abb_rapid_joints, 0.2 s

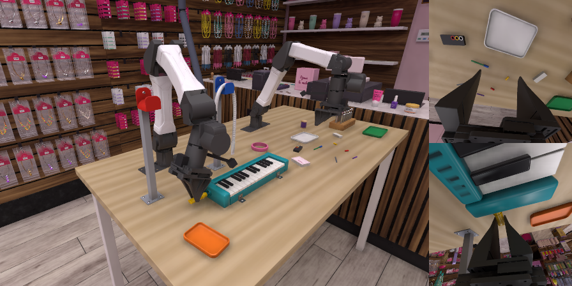R joints -13 3 122 48 113 82, 337 -392 849, 1 -41 -91, 99 -10 5, 15. L joints 1 24 79 77 91 1, 396 297 925, 0 2 -100, 0 100 2, 75. Camera 770 -773 1252, -64 67 -39, 72 69 0
T_ROB_R: MoveAbsJ [-13.0,3.3,122.1,48.3,113.4,82.0], vmax, fine, tool0;
T_ROB_R: g_MoveTo 15.1;
T_ROB_L: MoveAbsJ [0.9,23.9,79.0,76.9,91.0,0.8], vmax, fine, tool0;
T_ROB_L: g_MoveTo 75.0;

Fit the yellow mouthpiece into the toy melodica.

T_ROB_R: MoveAbsJ [-15.1,3.3,122.1,48.3,109.1,82.6], vmax, fine, tool0;
T_ROB_R: g_MoveTo 5.1;
